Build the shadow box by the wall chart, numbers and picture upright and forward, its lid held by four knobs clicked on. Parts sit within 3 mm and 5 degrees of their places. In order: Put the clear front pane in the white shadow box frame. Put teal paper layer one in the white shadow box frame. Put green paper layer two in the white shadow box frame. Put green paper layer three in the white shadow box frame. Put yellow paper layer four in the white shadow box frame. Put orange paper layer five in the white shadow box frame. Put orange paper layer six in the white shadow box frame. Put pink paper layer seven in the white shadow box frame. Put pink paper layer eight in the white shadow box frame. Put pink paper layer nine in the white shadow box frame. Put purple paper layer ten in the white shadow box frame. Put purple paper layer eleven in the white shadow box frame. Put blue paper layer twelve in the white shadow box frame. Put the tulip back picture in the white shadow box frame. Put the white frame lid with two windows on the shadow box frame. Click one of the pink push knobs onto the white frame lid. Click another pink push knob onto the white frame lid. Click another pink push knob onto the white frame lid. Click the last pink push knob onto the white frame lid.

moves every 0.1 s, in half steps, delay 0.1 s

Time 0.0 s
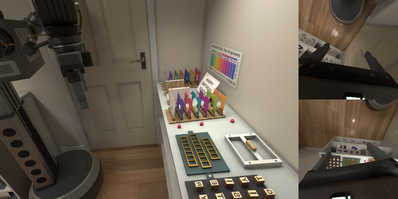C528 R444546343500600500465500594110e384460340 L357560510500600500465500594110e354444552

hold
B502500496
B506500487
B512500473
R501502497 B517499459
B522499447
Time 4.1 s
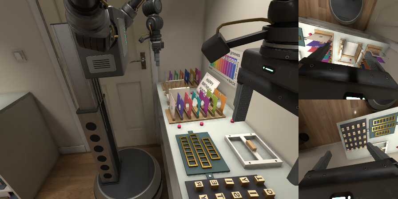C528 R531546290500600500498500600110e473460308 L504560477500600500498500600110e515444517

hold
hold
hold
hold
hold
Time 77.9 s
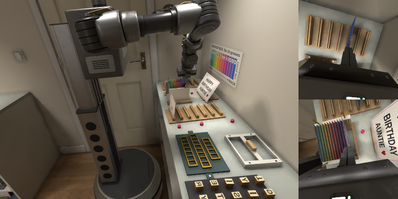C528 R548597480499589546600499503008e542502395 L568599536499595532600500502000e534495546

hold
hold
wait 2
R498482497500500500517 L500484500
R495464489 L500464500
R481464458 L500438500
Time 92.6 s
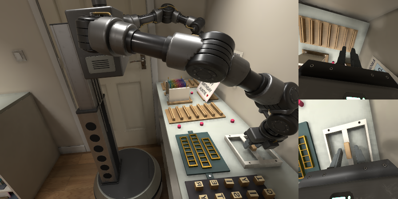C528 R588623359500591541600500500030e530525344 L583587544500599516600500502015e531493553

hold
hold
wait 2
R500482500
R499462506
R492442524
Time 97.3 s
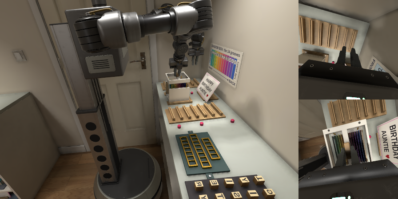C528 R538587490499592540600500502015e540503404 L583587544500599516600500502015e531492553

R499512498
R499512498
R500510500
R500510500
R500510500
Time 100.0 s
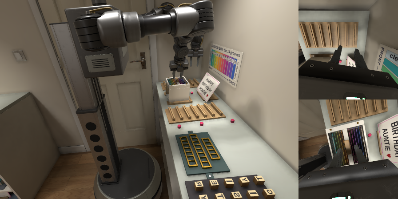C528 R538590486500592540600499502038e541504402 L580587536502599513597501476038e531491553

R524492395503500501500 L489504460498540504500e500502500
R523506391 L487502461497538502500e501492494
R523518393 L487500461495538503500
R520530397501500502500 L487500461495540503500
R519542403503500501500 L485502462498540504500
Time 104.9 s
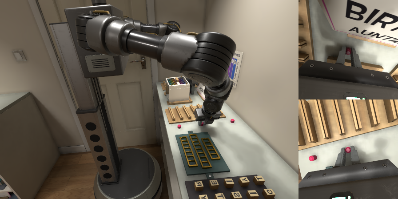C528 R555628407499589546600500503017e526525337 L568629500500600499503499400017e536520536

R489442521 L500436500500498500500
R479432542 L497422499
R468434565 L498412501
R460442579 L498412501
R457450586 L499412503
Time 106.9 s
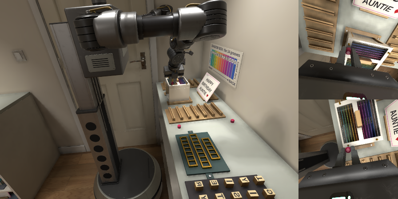C528 R526591467499589546600500503017e542506381 L546593508499600499503499400017e529493558

hold
R500500500
hold
hold
R499500503
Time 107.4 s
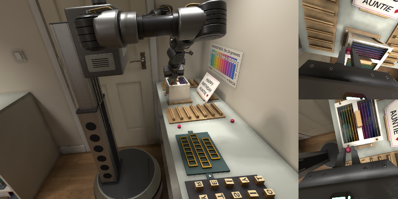C528 R526591468499589546600500503017e542506381 L546593508500600499503499400017e529493558

R500502507
R499504510
R500504512
R500502512
R500502512
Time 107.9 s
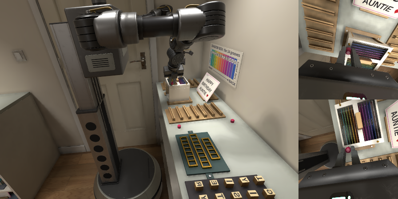C528 R526592470499589545600500503017e542507382 L546593508500600499503499400017e529493558

R499504510
R499508506
R500510500
R499512498
R499512498
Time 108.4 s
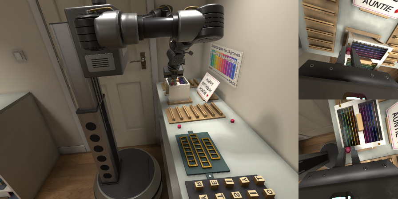C528 R526594471499589546600500503017e542508384 L546593508500600499503499400017e529493558

R500512500
R500512500
R500516500
R500520500
R501500502
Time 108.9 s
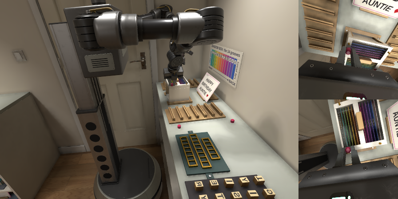C528 R526595471499589546600499503017e542510384 L546592508500600499503499400017e529493558

R500500500
hold
hold
hold
hold
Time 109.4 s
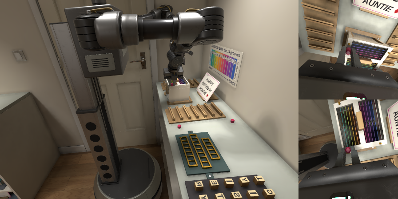C528 R526595471499589546600500503017e542510384 L546592508500600499503499400017e529493558

R500498500
hold
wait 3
L503500501
L507502500
L510504501
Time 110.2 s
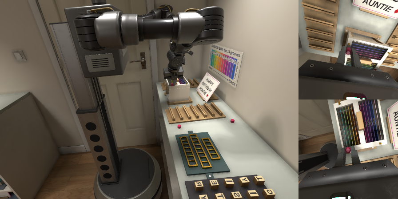C528 R526595471499589546600500503017e542510384 L546592508500600499503499400017e529493558

L510504501
L510504501
L510502501
L507504500
L504508500
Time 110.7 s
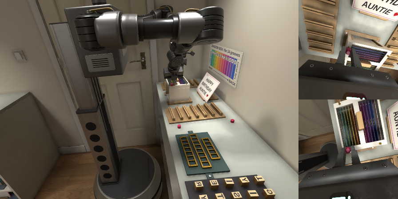C528 R526595471499589546600500503017e542510384 L549593508499600499503499400017e529494557

L500512500
L500512500
L500512500
L500512500
L500512500
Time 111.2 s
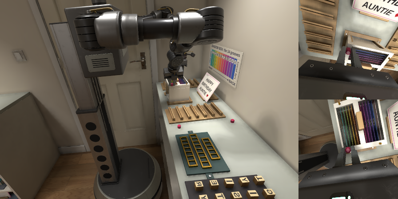C528 R526595471499589546600500503017e542510384 L549596508499600499503499400017e530496557

R500498500 L500518500
L500520500
R501500502 L500500500
hold
hold
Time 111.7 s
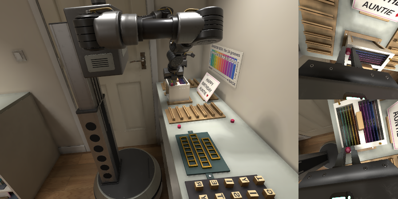C528 R526595471499589546600500503017e542510384 L549597508500600499502499400017e530496557

hold
hold
hold
L500496500
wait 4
L500500500
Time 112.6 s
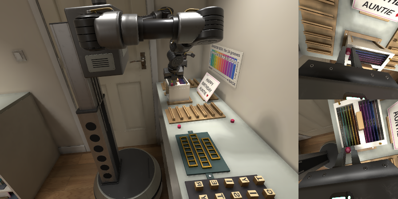C528 R526595471499589545600500503017e542510384 L549597508500600499503499400017e530496557

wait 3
R501500502500500500521 L500498500500500500521
R500498500 L500492500498500501500
R500482500 L498478501
R500466493 L501464502500498500500
R499466461 L513452506502494499500
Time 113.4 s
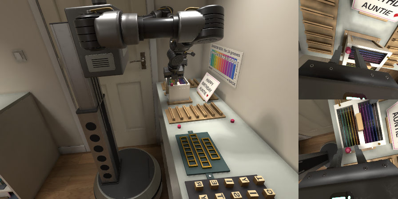C528 R526593471499589545600500503038e542509384 L550594508499600499503499400038e529495558

R499480423 L525450510502488499500
R499510401 L535466514502478496500
R500538396 L543484516503468493500
R499556397e476538395 L549496521505462492500
R499558401 L553496524505462492500
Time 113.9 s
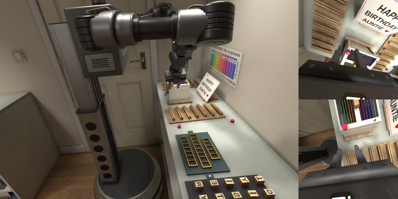C528 R526594450499589546600499503038e540508365 L558585511503600501521500402038e528490559

R498558402 L554496525505462492500
R496558401 L554494525505462492500
R498556400 L554494522505464492500
R498556400 L555494524504464491500
R499556401e442524419 L554494525504464491500
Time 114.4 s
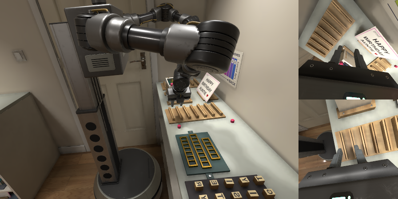C528 R525609424499589546600500503038e528519339 L572584518508599506553501415038e530490556

R499554408e444520429 L551494525505464492500
R499542427e454514446 L541496519503472493500
R500528451e469508465 L526498512501482494500
R500514474e485502484 L513498506
R500504493500500500500 L505500504502498499500
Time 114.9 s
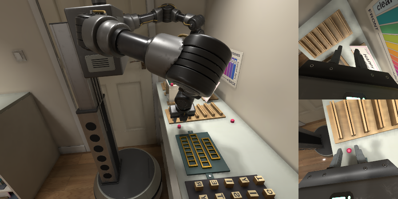C528 R525620405499589546600500503038e516524323 L582583522512599511572499431038e532492552

hold
hold
hold
R500506500
R498516501
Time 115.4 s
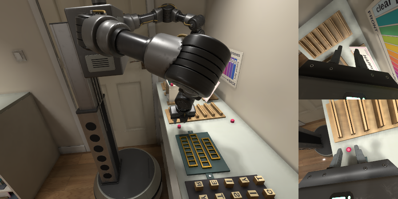C528 R525620405499589546600500503038e515524322 L583583522512599511572499431038e532492551

R498526501
R498532501
R500528500
R500520500
R500510500
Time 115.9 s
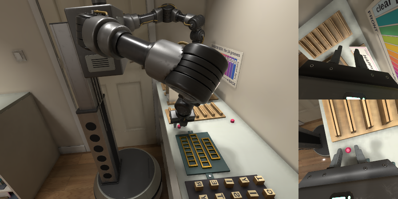C528 R525627405499589546600500503038e515528324 L583583522512599511572499431038e532492551

hold
hold
R498500501500500500462
hold
hold
hold
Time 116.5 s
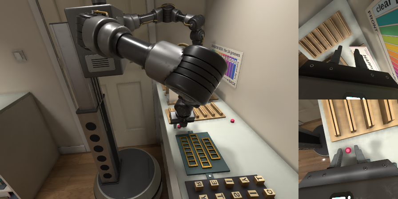C528 R525628405499589546600500503030e515529324 L583583522512599511572499431038e532492551

hold
hold
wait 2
R500482500
R502462503
R509442522
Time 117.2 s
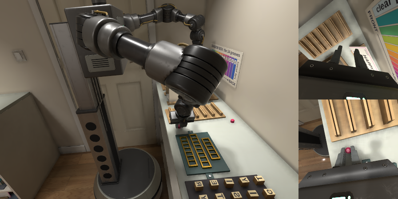C528 R525627405499589546600500503017e515528324 L583583522512599511572499431038e532492551

R518434548
R528436570e552460552
R533442583
R536446591
R534448592
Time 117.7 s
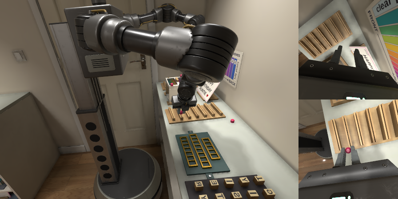C528 R530611418499589546600500503017e524519332 L583583522512599511572499431038e532492551

R533448590499500498500
R534450587
R535448589
R536448591e532456584
R535448589e527458584
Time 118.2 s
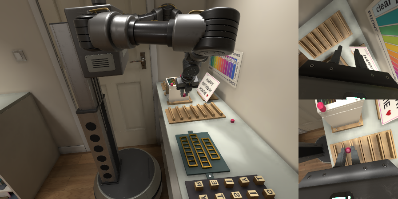C528 R539598441499589545600499503017e536511353 L583583522512599511572499431038e532492551

R535450589e520466584
R535464589e516478585
R532482584 Le499490498
R522506557
R511522529
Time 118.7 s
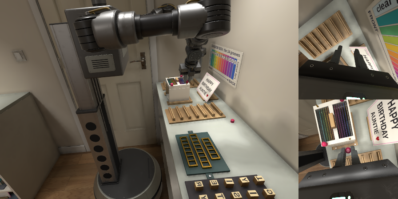C528 R548588465499589545600500503017e541503376 L583583523512599511572500431038e532492551

R503524505
hold
hold
hold
hold
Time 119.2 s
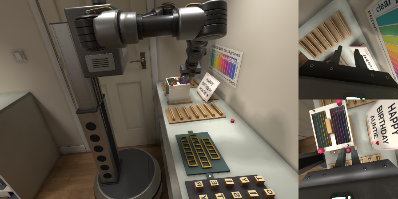C528 R550591468499589545600499503017e542506380 L583583522512599511572500431038e532491550

hold
R500500500
hold
hold
R499500506
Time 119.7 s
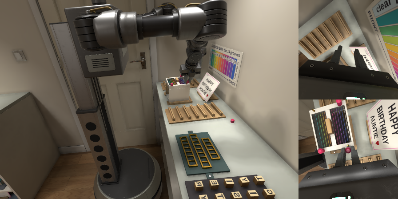C528 R550591468499589545600499503017e542506380 L583583522512599511572499431038e532491550

R499502510
R500504512
R500504512
R500502512
R499502510
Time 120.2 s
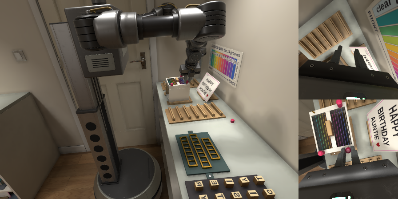C528 R550592470499589545600499503017e542507382 L583583522512599511572499431038e532491550

R500504507
R499508503
R498512501
R500512500
R500512500
